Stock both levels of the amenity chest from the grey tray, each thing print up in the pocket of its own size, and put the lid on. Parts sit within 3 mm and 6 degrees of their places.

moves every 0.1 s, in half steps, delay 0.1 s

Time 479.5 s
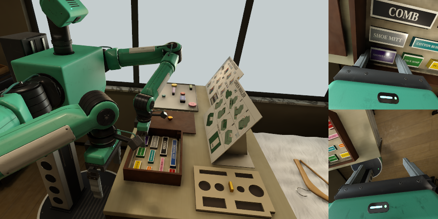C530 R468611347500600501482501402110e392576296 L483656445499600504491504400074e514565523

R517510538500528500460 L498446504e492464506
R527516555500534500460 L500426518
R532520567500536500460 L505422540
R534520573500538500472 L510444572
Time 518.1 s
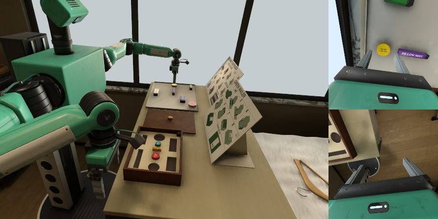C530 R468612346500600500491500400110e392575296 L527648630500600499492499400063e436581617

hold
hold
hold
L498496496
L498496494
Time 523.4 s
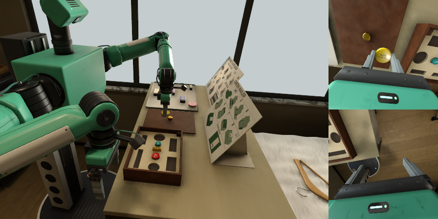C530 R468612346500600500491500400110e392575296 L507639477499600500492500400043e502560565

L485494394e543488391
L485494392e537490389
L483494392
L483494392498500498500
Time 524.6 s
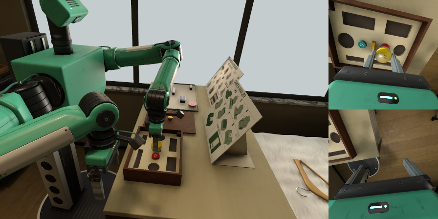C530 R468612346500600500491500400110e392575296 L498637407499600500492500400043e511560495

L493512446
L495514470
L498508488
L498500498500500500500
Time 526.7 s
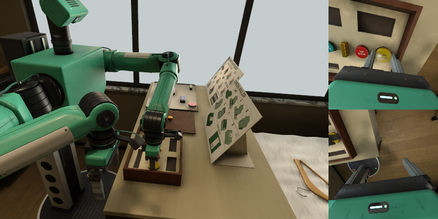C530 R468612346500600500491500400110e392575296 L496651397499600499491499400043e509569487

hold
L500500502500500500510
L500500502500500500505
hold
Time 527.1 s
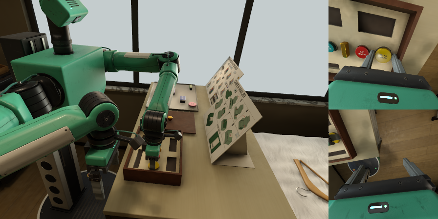C530 R468612346500600500491500400110e392575296 L496651397499600499491499400052e509570487

hold
hold
hold
L498472502
L500448508
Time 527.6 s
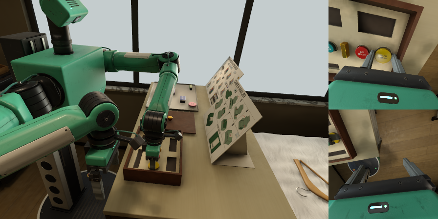C530 R468612346500600500491500400110e392575296 L496651397499600499491499400048e509570487

L511444540
L524456573
L536470595
L538486603500500500524
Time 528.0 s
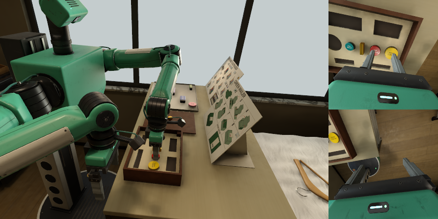C530 R468612346500600501491500400110e392575296 L501640410499600499491499400048e512562501

L536496603
L536500603
L536500603
L537502605e494496594
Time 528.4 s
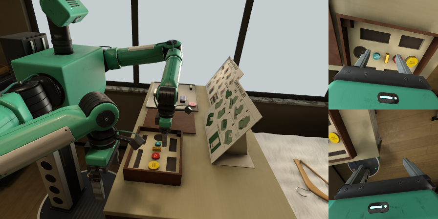C530 R468612346500600501491501400110e392575296 L510640432500600498491498400072e514562523

L536502603
L538502603502498500500
L538500603
L536500603
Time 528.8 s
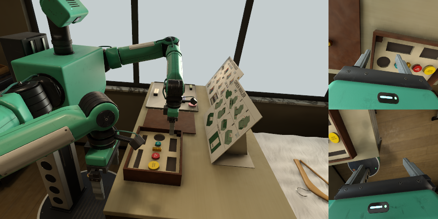C530 R468612346500600501491500400110e392575296 L518640454500600499492499400072e510561544

L536502603
L536504603e468502585
L538502603
L538500603
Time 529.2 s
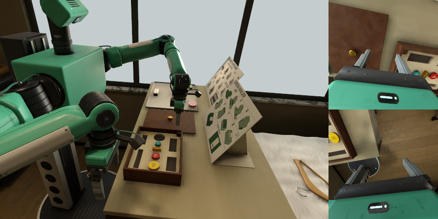C530 R468612346500600501491500400110e392575296 L527641475500600499492499400072e503562563

L536502603
L536502603
L538502601
L538502601e459506555
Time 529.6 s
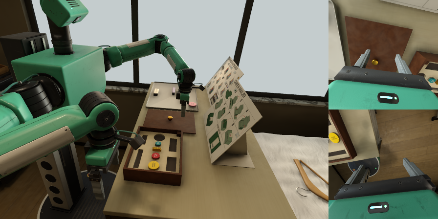C530 R468612346500600500491500400110e392575296 L535642497500600499492499400072e494565579

L538502603e459506551
L536502603e461508545
L536502603
L538502601
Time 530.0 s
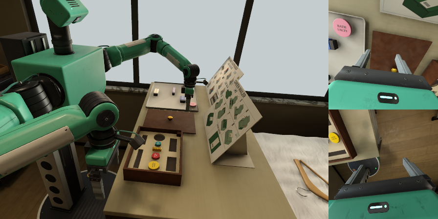C530 R468612346500600500491500400110e392575296 L544643519500600499492499400072e485567590

L538504601
L536506599500498500500
L532508589
L526512575e488502510
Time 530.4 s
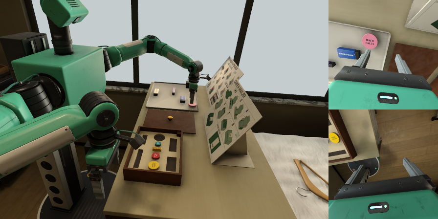C530 R468612346500600500491500400110e392575296 L552644540500600499493499400072e479570596

L517516552e496504504
L511514530e504504498
L504510514e506504496
hold
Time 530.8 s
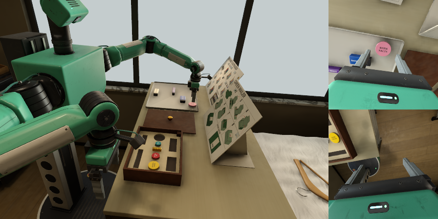C530 R468612346499600500491500400110e392575296 L555648548500600499493499400072e478571597

hold
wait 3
L498498498
L498498496
hold
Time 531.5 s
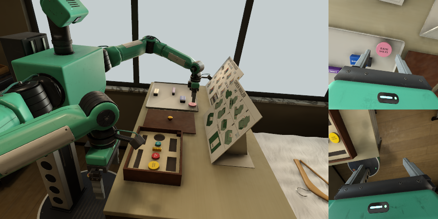C530 R468612346500600500491500400110e392575296 L555648548500600499493499400072e478571597

hold
hold
L498512500
L498526498
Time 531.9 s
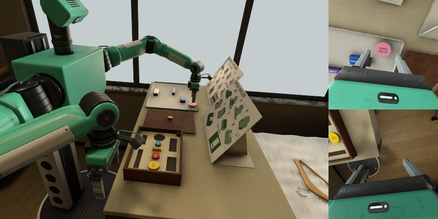C530 R468612346500600500491500400110e392575296 L555649547500600499493499400072e478571597

L498534500
L498532500
L498530500
L498526500
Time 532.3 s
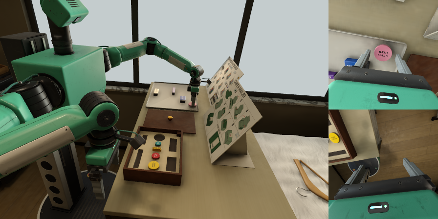C530 R468612346500600500491500400110e392575296 L555656547500600499493499400072e479574596

L498516500
hold
hold
L498498502500500500476
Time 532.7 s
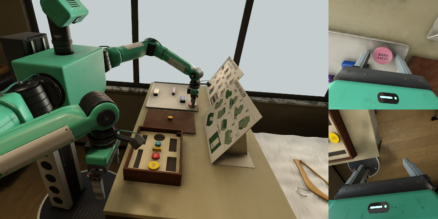C530 R468612346500600500491500400110e392575296 L555658547500600499493499400072e480574596

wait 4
L498498500500500500494
hold
hold
L498474500
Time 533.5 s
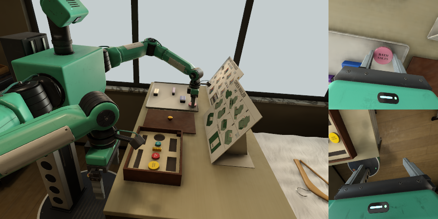C530 R468612346500600500491500400110e392575296 L555658547500600499493499400052e480574596

L494450494
L481438466
L464442435
L454456415e512476488
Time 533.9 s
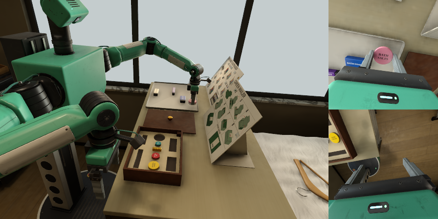C530 R468612346500600500491500400110e392575296 L553649543500600499493499400052e479571596

L448472407
L446484405
L448488405
L448490403e533486467
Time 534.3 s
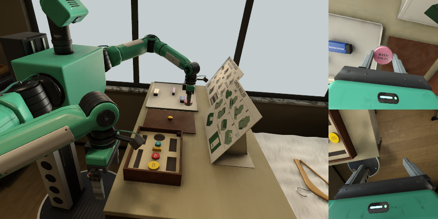C530 R468612346499600500491500400110e392575296 L542643523500600500492500400052e483568592

L448490403500502500500e539480457
L446488403
L446490403
L448490405
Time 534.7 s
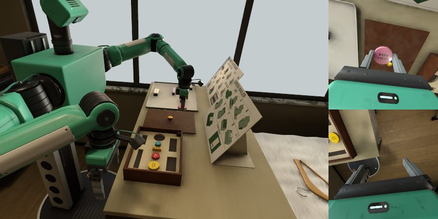C530 R468612346499600500491500400110e392575296 L531641502500600500492500400052e491564582

L448490405
L448490405e544484431
L448490405e542480427
L448490405
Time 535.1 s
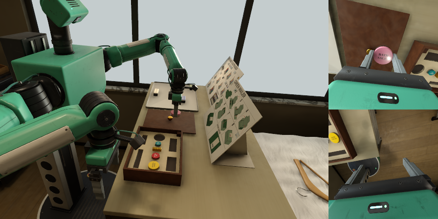C530 R468612346499600500491500400110e392575296 L520639481500600500492500400052e501561568

L448490405500500498500
L448492405
L448496407
L454500417e526494413
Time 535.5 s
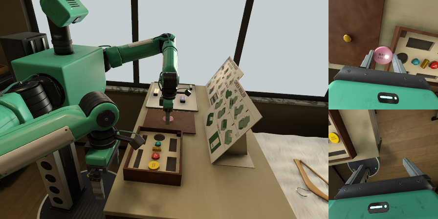C530 R468612346500600500491500400110e392575296 L510638463501600501492501400052e507559553

L462502429e520498423
L473508453498502500500e513504448
L481514472
hold
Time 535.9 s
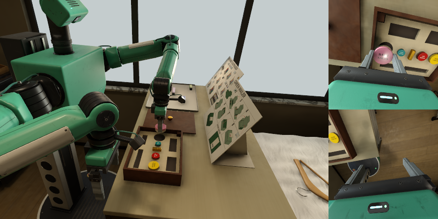C530 R468612346500600501491500400110e392575296 L501639447500600500491500400052e512559536

L498500498
L498498502
hold
hold
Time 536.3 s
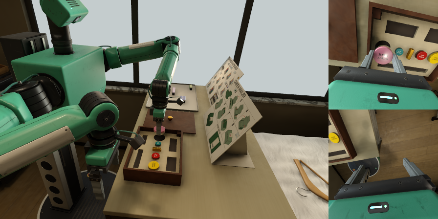C530 R468612346500600500491500400110e392575296 L501640446500600500491500400052e512559535

hold
L500498504
hold
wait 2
L500524504
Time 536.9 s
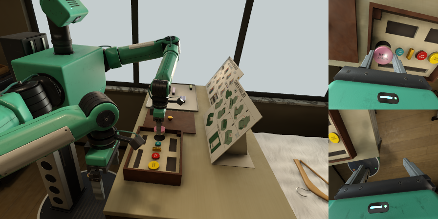C530 R468612346500600500491500400110e392575296 L501640446500600500491500400052e512560535

L502546504498500502500
L500544504
L500528504
L498518502
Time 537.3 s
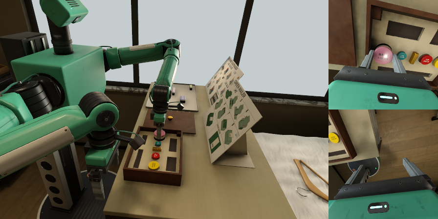C530 R468612346499600500491500400110e392575296 L501648446499600499491499400052e513565535

L498514500
hold
hold
hold
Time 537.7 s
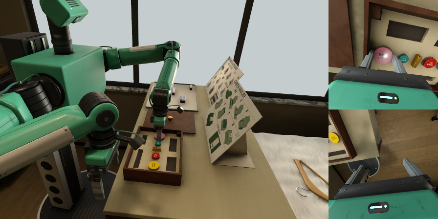C530 R468612346500600500491500400110e392575296 L501651446499600499491499400052e513566535

L498498504500500500510
L498498502500500500505
hold
hold
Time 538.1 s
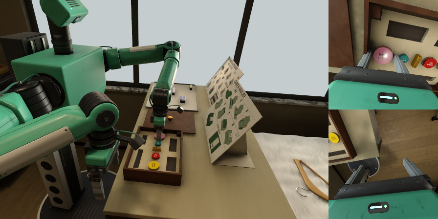C530 R468612346500600500491500400110e392575296 L501651446499600499491499400062e513566535

hold
hold
hold
hold
L498474504
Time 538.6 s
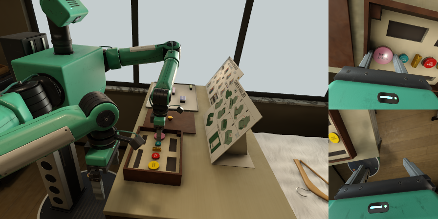C530 R468612346500600500491500400110e392575296 L501651446499600499491499400057e513566535

L498452510
L495446540500510500500e485464542
L494456574500520500500
L490470598500526500500
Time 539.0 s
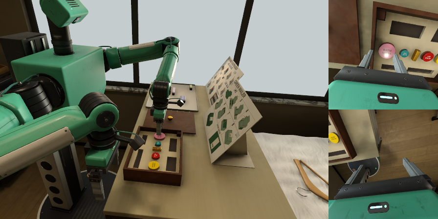C530 R468612346500600501491501400110e392575296 L501641454499600499484499401057e510560544

L491486606500530500493
L491498610500532500500
L491502608502532500500
L491502606502530500500e444508599
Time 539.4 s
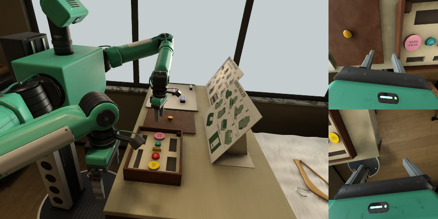C530 R468612346500600501491500400110e392575296 L499640477499600499462499408050e501561568

L491502606502530500500e434508602
L491504608502532500500e424514604
L491504610500532500500e412520600
L491504608500532500500
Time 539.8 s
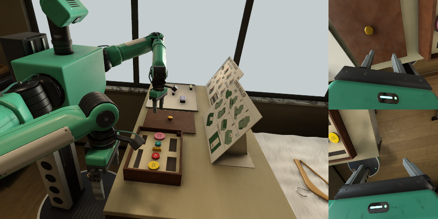C530 R468612346500600501491501400110e392575296 L498640500500600499441499419050e484564590

L491504608502532500500
L491504606502532500500
L491502606502532502500
L491502608502532502500
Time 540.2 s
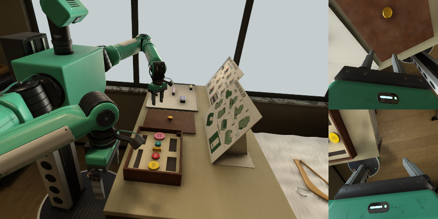C530 R468612346500600501491500400110e392575296 L496641523499600499424499435050e461572608

L493504606500530500500
L493504606500530498500
L493504606502532500500
L490502604502532500500
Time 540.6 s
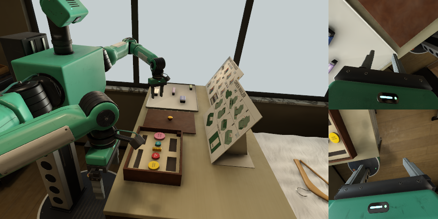C530 R468612346500600500491500400110e392575296 L495642546500600499411499454050e435581617

L492504604502532500500e402540512
L491504606502532500500
L493504606500532500500
L491506606500532500500
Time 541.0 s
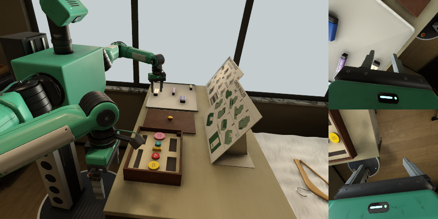C530 R468612346500600500491500400110e392575296 L493643569499600499403499476050e415589619

L492508602502532498500e436522496
L492512592502532500500e452518495
L494512578502532500500e470512495
L495514554500526500500
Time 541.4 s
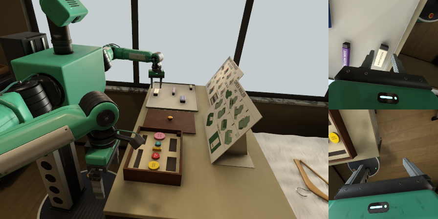C530 R468612346500600500491500400110e392575296 L492646589500600500400500499050e404593618

L497516532500516500500
L498510514502508500500
hold
hold
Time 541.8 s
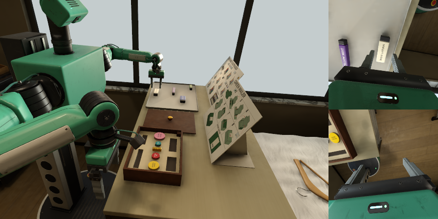C530 R468612346500600500491500400110e392575296 L492648593500600500400500507050e402593617

hold
hold
L498498498
L498498496
hold
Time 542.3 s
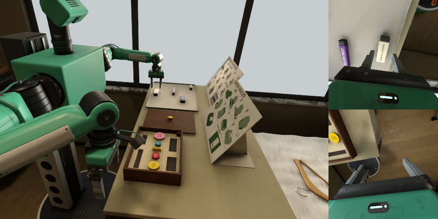C530 R468612346500600500491500400110e392575296 L492648593500600500400500507050e402593617

hold
hold
L500504504500502500500
L502512506
L500524504
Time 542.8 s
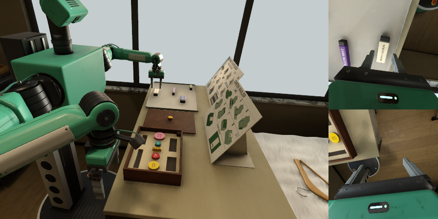C530 R468612346500600500491500400110e392575296 L492649593500600500400500508050e402592618

L498534502
L498536500
L500528500e504504500
L498516500
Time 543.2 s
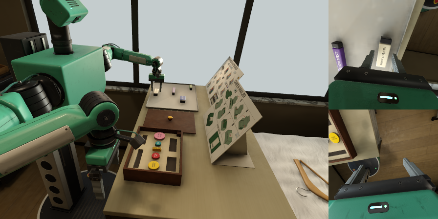C530 R468612346500600500491500400110e392575296 L492657594499600500400499508050e403592618

hold
hold
L498498498500500500476
hold
